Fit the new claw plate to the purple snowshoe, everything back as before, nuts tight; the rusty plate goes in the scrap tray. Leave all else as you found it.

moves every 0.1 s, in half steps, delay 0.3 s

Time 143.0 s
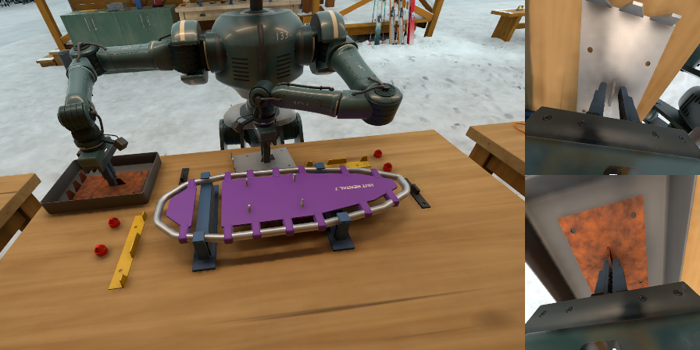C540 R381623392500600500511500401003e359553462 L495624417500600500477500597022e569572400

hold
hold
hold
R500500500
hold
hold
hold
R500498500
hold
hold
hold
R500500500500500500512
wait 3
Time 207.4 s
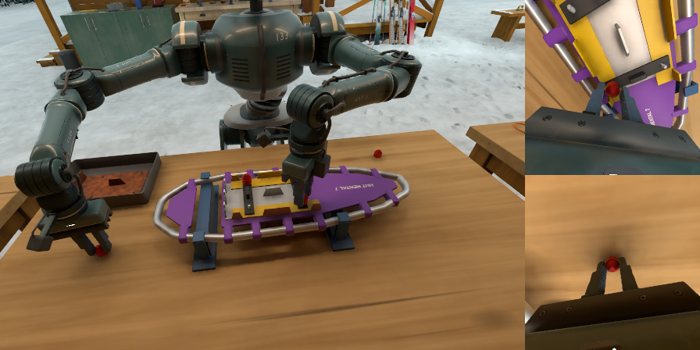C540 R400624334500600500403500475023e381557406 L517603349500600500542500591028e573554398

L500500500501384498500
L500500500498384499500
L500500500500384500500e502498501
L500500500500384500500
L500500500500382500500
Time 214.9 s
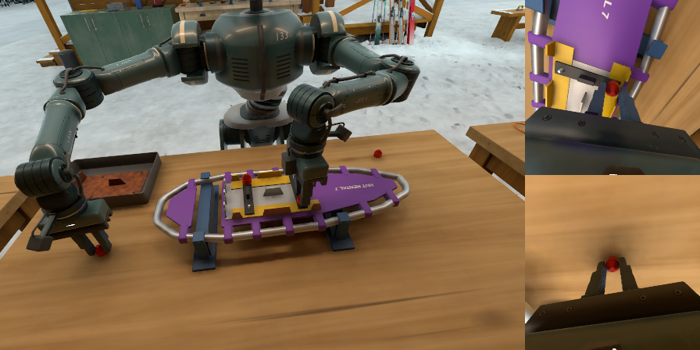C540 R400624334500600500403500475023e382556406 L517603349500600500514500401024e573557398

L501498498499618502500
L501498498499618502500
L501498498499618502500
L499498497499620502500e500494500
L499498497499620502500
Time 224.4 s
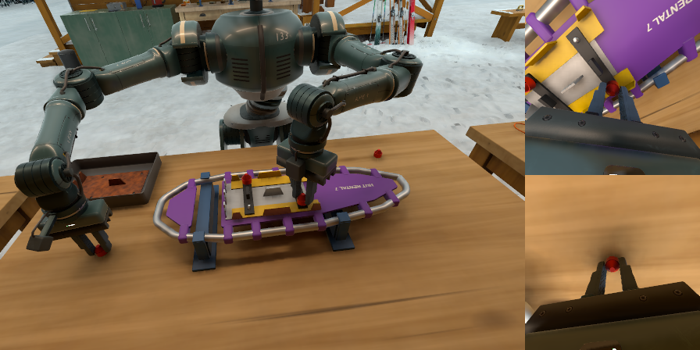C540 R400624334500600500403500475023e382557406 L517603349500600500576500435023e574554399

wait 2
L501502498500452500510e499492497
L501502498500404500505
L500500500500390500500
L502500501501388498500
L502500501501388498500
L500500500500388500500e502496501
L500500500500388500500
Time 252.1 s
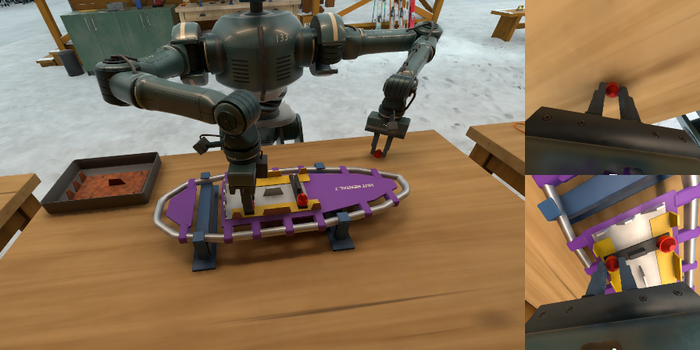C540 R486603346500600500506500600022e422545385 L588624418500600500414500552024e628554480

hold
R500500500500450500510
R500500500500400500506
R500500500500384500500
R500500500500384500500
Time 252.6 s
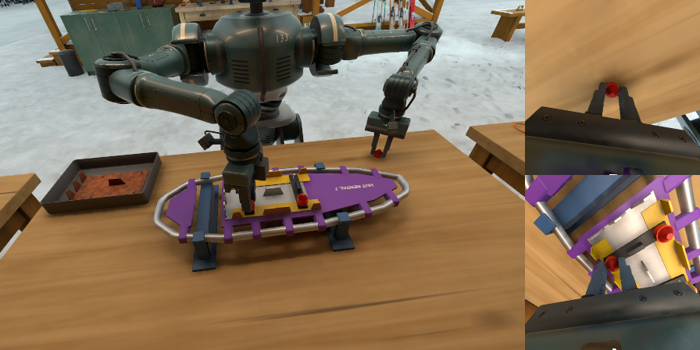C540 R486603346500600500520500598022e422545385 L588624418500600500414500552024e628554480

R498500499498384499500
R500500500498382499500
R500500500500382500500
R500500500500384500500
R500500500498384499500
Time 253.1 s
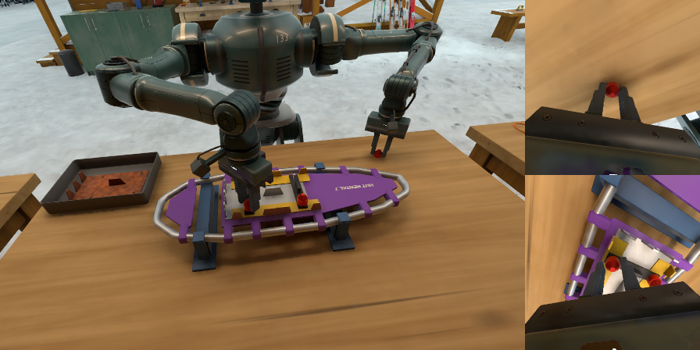C540 R486603346500600500429500571028e422547385 L588624418500600500414500552024e628554480

R500500500498382499500
R500500500498382499500
R500500500498384499500
R500500500500384500500
R500500500500382500500e500498500
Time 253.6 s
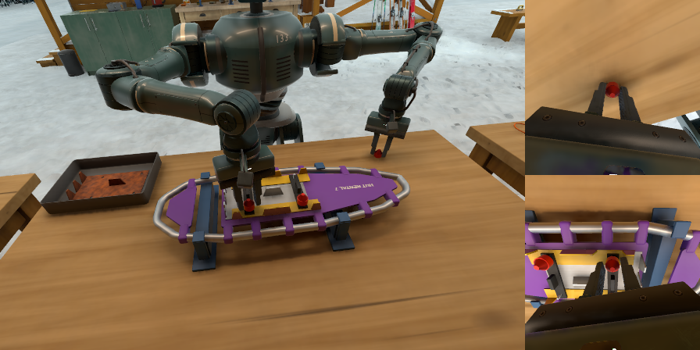C540 R486603346500600500406500466028e422548384 L588624418500600500414500552024e628554480

R500500500498382499500
R500500500498384499500
R500500500500384500500
R500498500500382500500
R500500500498384499500
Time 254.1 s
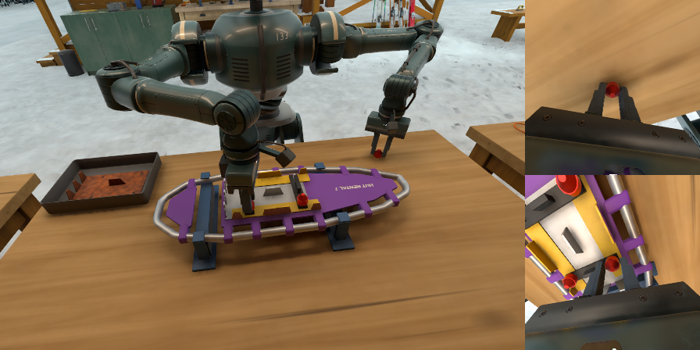C540 R486603346500600500500500400028e422549384 L588624418500600500414500552024e628553480

R500500500498384499500
R500500500498382499500
R500500500500382500500
R500500500499384502500
R500500500498384499500
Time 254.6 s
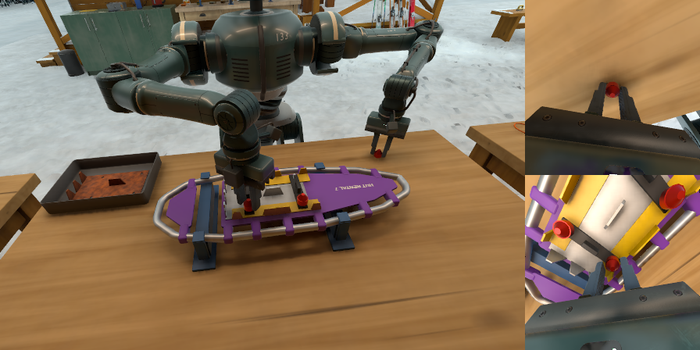C540 R486603346500600500590500457028e422550384 L588624418500600500414500552024e628553480

R500500500498382499500
R500500500500400500472
R502500501500482500500
R500500500500570500500
R500500500502610501500e502490501
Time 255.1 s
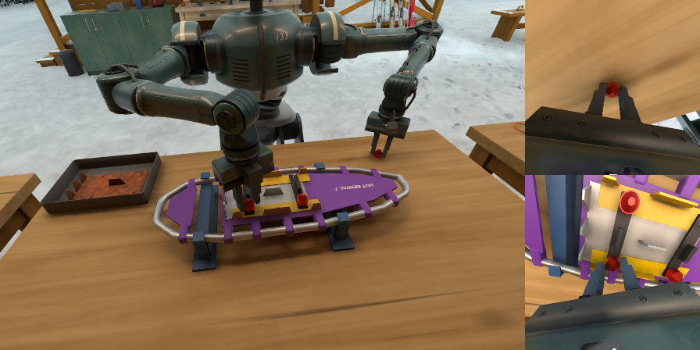C540 R486603346500600500579500561028e421551384 L588624418500600500414500552024e628553480

R500500500502618501500
R500500500502618501500
R500500500500618500500
R500500500500616500500
R500500500502616501500
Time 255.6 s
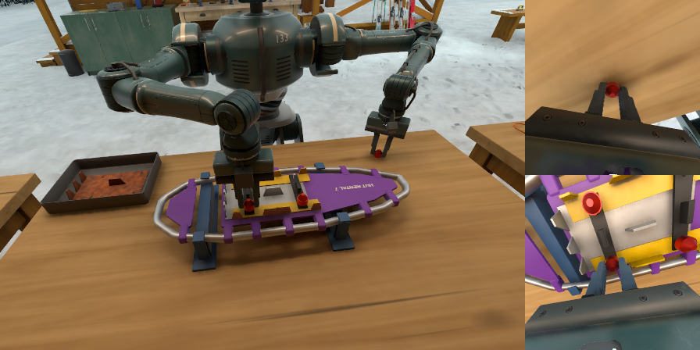C540 R486603346500600500600500493022e422550384 L588624418500600500414500552024e628554481

R500500500502618501500
R500500500500618500500
R500500500500618500500
R500500500502616501500
R500500500502618501500
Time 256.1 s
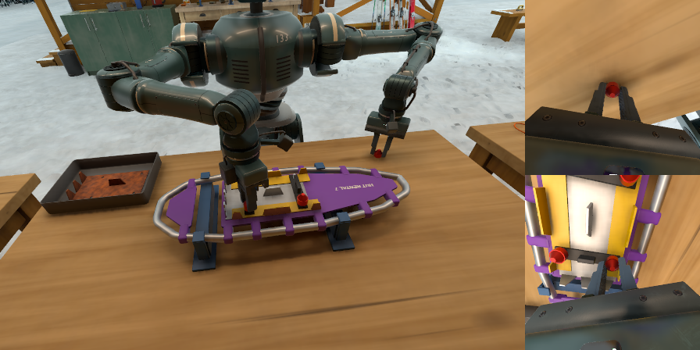C540 R486603346500600500537500407022e422549384 L588624418500600500414500552024e628554480

R500500500503618499500
R500500500503618499500
R501500498502616501500
R501500498502616501500
R501500498500618500500
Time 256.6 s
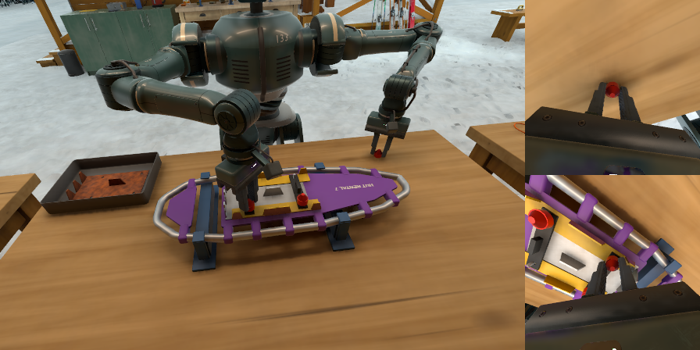C540 R486603346500600500432500426022e422549384 L588624418500600500414500552024e628554480

R501500498500618500500e497492501
R501500498500618500500
R501500498500616500500
R501500498500616500500
R500500500500618500500
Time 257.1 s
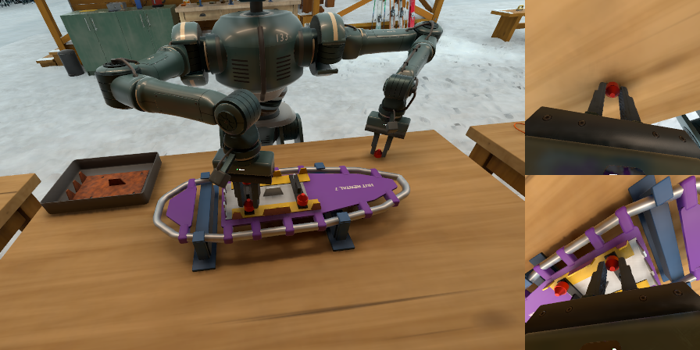C540 R486603346500600500404500529022e422548384 L588624418500600500414500552024e628554480

R500500500503618499500
R500500500503618499500e499488502
R498500499502608501500
R500500500502566501500
R500500500500524500500
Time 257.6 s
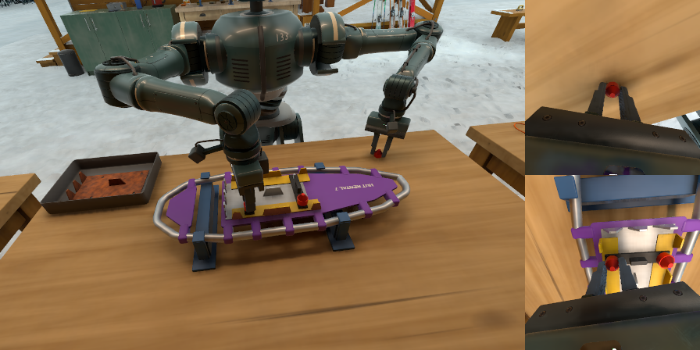C540 R486603346500600500485500599022e422547385 L588624418500600500414500552024e628553480

hold
hold
R500500500500450500510
R500500500500402500506
R500500500500386500500
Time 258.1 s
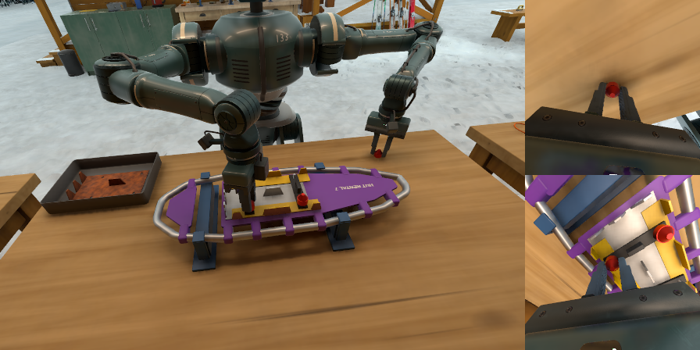C540 R486603346500600500525500597022e422545385 L588624418500600500414500552024e628554480

R498500499498384499500
R500500500498384499500
R500500500497384501500
R500500500499384502500
R500500500500384500500
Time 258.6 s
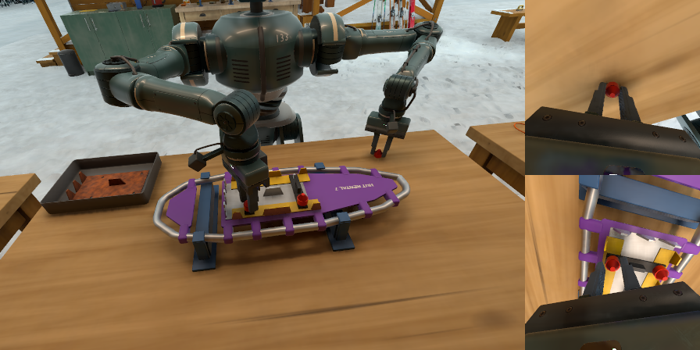C540 R486603346501600500439500579028e422547385 L588624418500600500414500552024e628554480

R500500500500384500500
R500500500498384499500
R500500500498384499500
R500500500500386500500
R500500500500384500500
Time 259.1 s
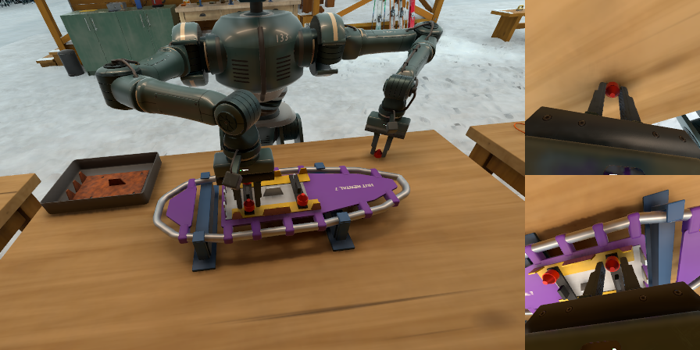C540 R486603346500600500400500491028e422548384 L588624418500600500414500552024e628554480

R500500500498384499500
R500500500498384499500
R500500500500384500500e500498500
R500500500500384500500
R500500500500386500500
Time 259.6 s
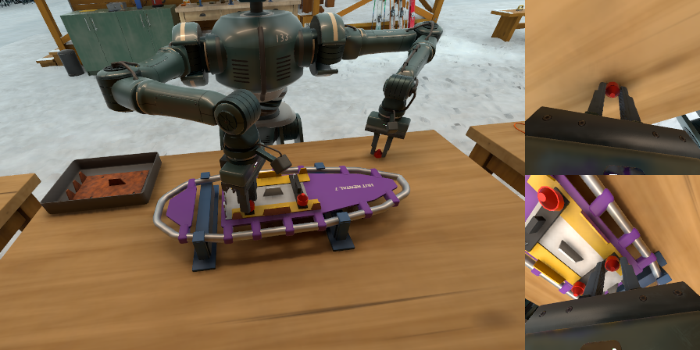C540 R486603346500600500464500407028e422549384 L588624418500600500414500552024e628554480

R500500500498384499500
R500500500498384499500
R500500500500384500500
R500500500500400500472
R500500500500482500500
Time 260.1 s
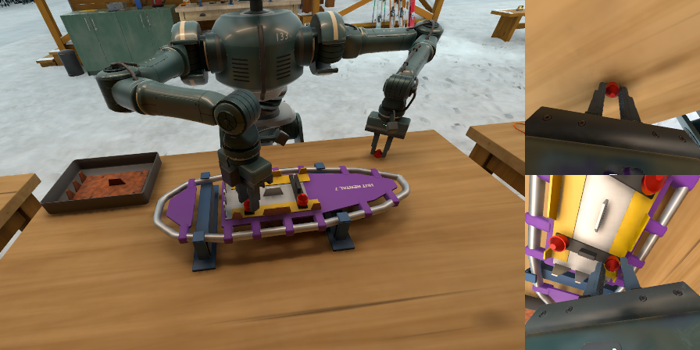C540 R486603346500600500575500434028e422550384 L588624418500600500414500552024e628553480

R500500500500568500500
R500500500500608500500
R500500500502614501500
R500500500502614501500e502490501
R500500500500614500500
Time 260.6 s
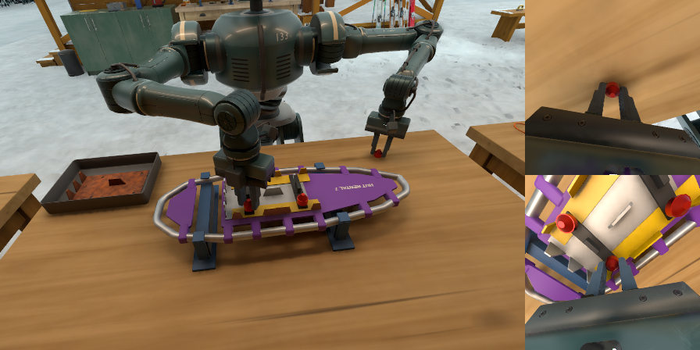C540 R486603346500600500585500447023e422550384 L588624418500600500414500552024e628553480

R500500500500614500500
R500500500500612500500
R500500500502612501500
R500500500502614501500
R500500500500614500500
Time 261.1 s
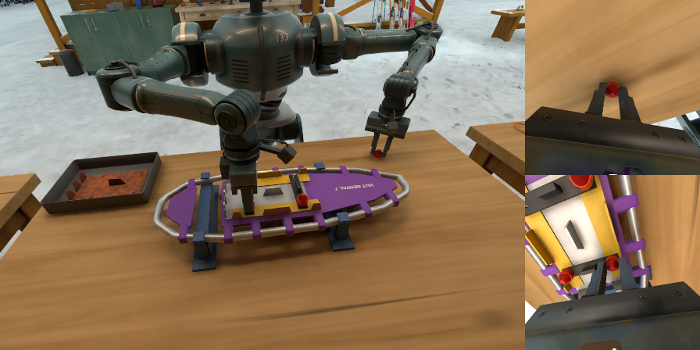C540 R486603346500600500503500400022e422549384 L588624418500600500414500552024e628554480

R500500500501608498500
R500500500501584498500
R500500500500560500500
R500500500500548500500
R500500500500544500500
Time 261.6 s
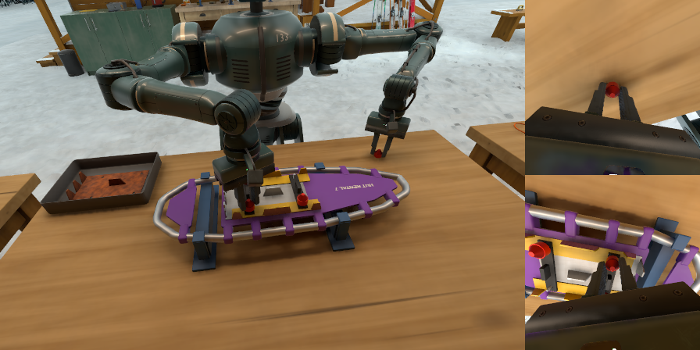C540 R486603346500600500410500456022e422548384 L588624418500600500414500552024e628554480

R500500500500546500500
R500500500500546500500
R500500500502546501500
R500500500502546501500
R500500500500536500500
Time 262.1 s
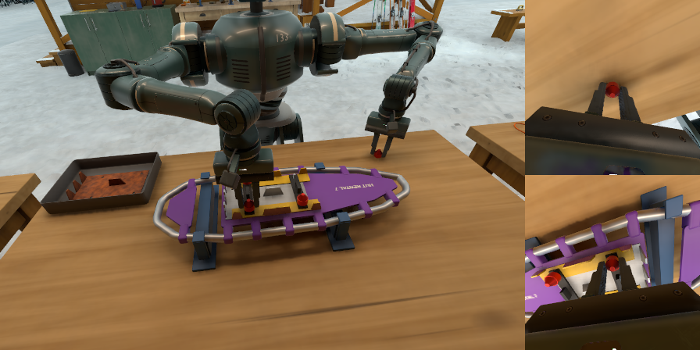C540 R486603346500600500400500500022e422548384 L588624418500600500414500552024e628554480

R500500500500494500500
hold
hold
hold
hold
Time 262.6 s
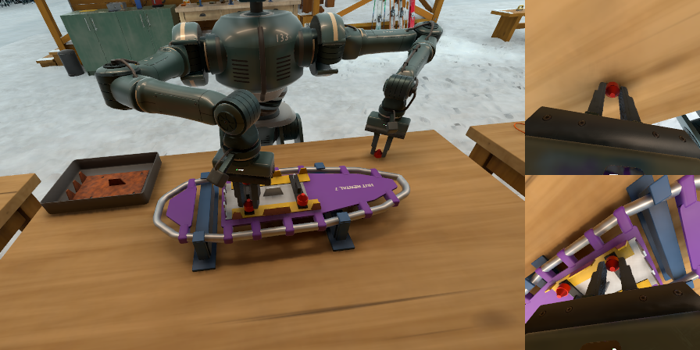C540 R486603346500600500402500520022e422548384 L588624418500600500414500552024e628554480

R500500500500498500510
R500500500500498500506
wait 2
R500498500 L500498500
R500486500 L498486499
R500470500 L493470496500496500500
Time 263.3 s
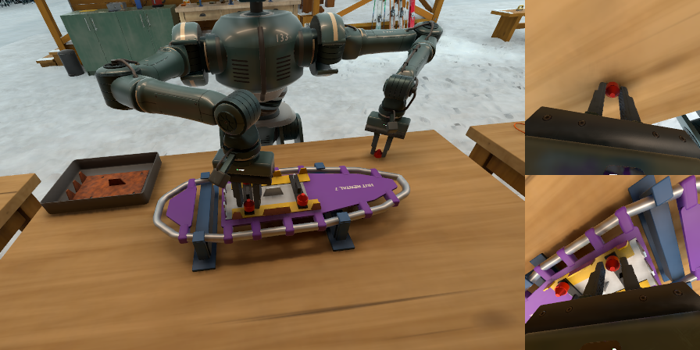C540 R486603346500600500402500519028e422548384 L588624418500600500414500552024e628554480

R497452501 L471450480500470500500
R491440508500500500540 L445438463500442500500
R464442526500500500540 L423440450501422498500
R434452548500500500540 L411450442501412498500
R413466562500500500540 L406458439500410500500e474504364
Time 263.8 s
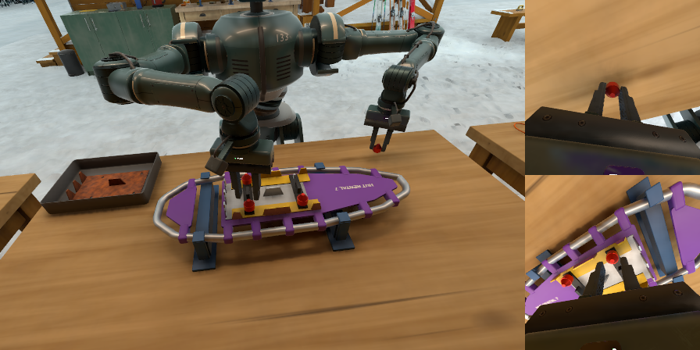C540 R486596346500600500402500518028e422545385 L585618416499600499410500543024e628554478

R404478570502500501538 L405464436498410499500e459496365
R400488575 L403470435498408499500e445494369
R398496577 L399474436499408502500
R398502575 L399478436499408502500
R401506573 L399480434498408499500
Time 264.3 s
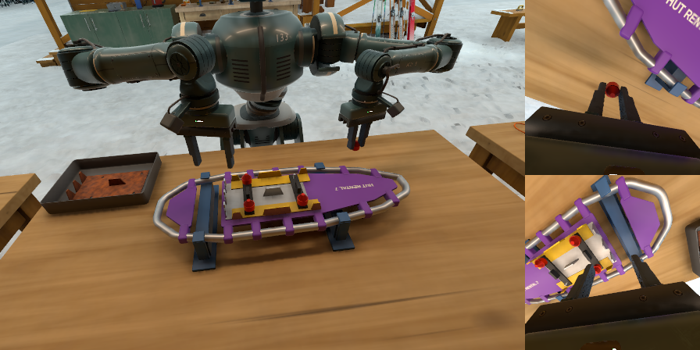C540 R465584362500600499402500518069e401540393 L558603399501600500410500456024e622556443

R412514566 L399486434498410499500
R429518553e439514573 L401490435498412499500
R453520535 L411498442497424501500
R477520520 L427504452497440501500
R491514508 L453512468497466501500
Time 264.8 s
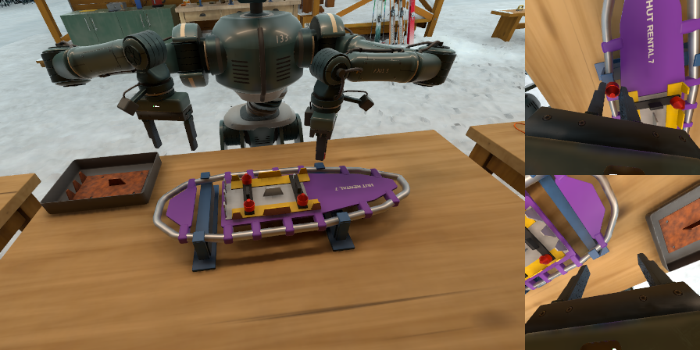C540 R440586381500600500402500519085e376545413 L529598381501600501475501403024e600554413

L476514482500488500500
L490510493500498500500
hold
hold
hold
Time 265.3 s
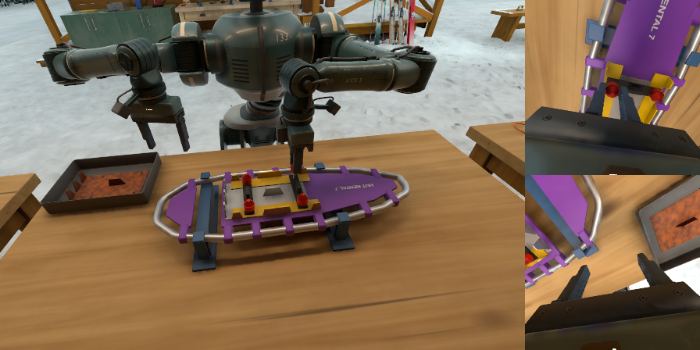C540 R435589385500600500402500518085e370547421 L515599371501600500512500401024e583553402

L501502498
L500506500
L500510500
L500512500
L500512500
L500512500
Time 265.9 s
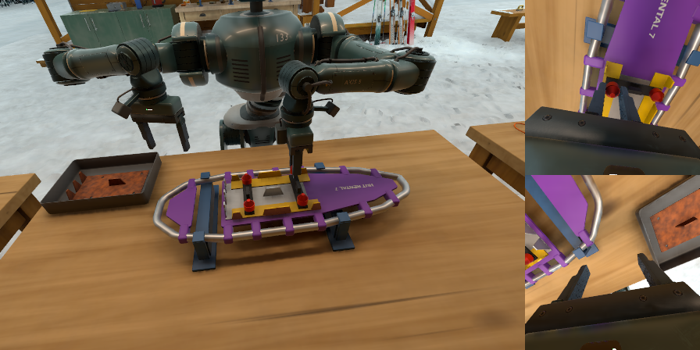C540 R435589385500600500402500519085e370547421 L515600371501600500512500401024e582554402

L500508500
hold
hold
L500502500500550500500
L500502500499600502500
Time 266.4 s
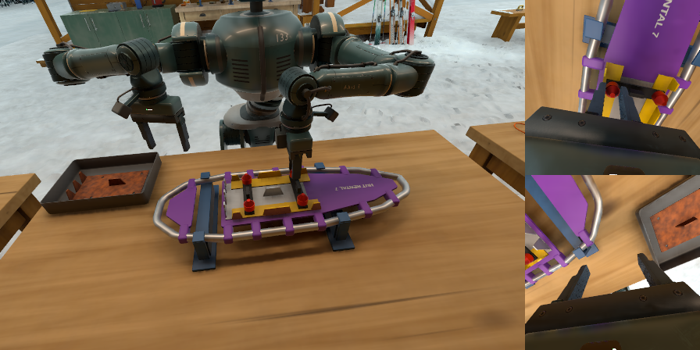C540 R435589385500600500402500518085e370547421 L514603371501600500512500401024e583555402

L500502500502616501500e504494501
L500502500502618501500
L500502500500618500500
L500502500500616500500
L500502500502616501500e502496501
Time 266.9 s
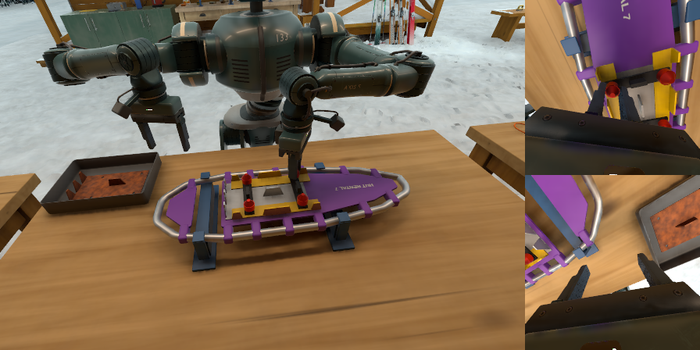C540 R435589385500600500402500518085e370547421 L514603371500600500455500411024e583555402

L500502500502618501500
L500502500500618500500
L502502501500618500500
L502502501502616501500
L502502501502618501500e502496501
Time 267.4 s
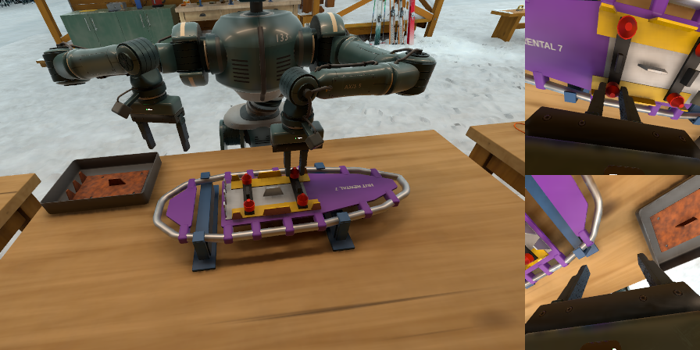C540 R435589385500600500402500518085e370547421 L514603371500600500400500502024e583554402

L502502501500618500500
L502502501500616500500
L502502501503616499500
L502502501501618498500e500500500
L502502501500618500500
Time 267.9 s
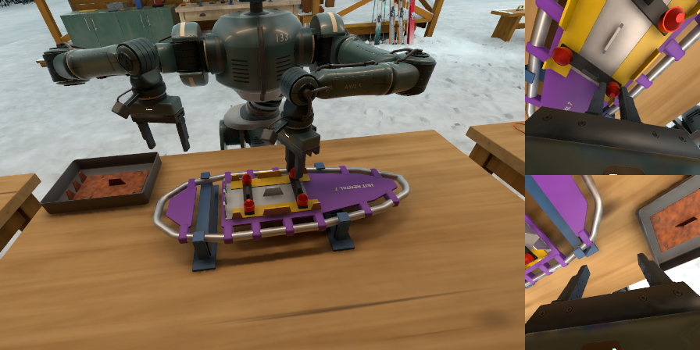C540 R435589385500600500402500518085e370547421 L514603371499600500459500591024e583554402

L502502501502616501500
L502502501502618501500e502498501
L502502501500616500500
L502502501501616498500
L502502501501618498500e498498499
